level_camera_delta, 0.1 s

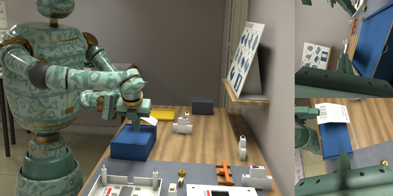R -34 398 1122, 9 88 46, 98 0 -20, 0. L -63 395 1287, 91 13 -39, -14 99 1, 0. Base. Camera 533, 0 25 97, 100 -1 0

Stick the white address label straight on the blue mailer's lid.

R500500500 L475503457500502500500 B500500500
